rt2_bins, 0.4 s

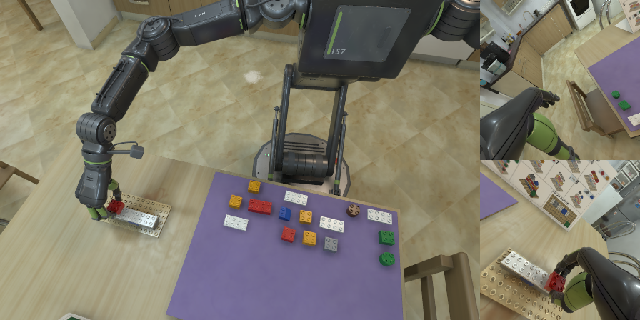R 506 -603 66, 0 -1 -100, 99 -16 0, 26, tips 15 25 124, 24 66 126, 7 66 125, -10 43 56, -22 42 51. L 446 284 305, 0 0 -100, -100 0 0, 96, tips 15 12 123, 21 -106 124, 4 -106 125, -13 -107 122, -28 -104 102. Base. Camera 746 -232 738, -53 -7 -85, -11 99 -1

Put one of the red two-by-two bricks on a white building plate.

0 130 126 124 130 128 130 226 128 131 126 128 127 128 127 126 127 128 128 128 128 128 128 128 128 128 128 128 128 0 128 128 128 128 128 128 128 128 128 128 128 128 128 128 128 128 128 128
